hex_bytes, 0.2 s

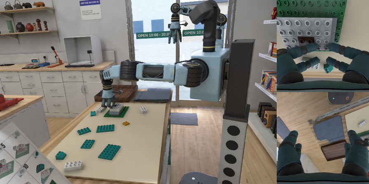R 265 92 1426, 0 100 0, -53 0 -85, 112, tips 19 -66 131, 19 66 131, -19 66 131, -19 -66 131. L -210 469 1115, 0 100 0, -19 0 -98, 19, tips 19 18 108, 19 -18 108, -19 -16 107, -19 15 108. Base. Camera 518, -2 31 95, 100 6 0

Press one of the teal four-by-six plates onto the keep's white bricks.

8008008008008008000008008008008008008008008008008008008007FD8027C7800800800CCD8008008008008008008007F3805800812805800800800
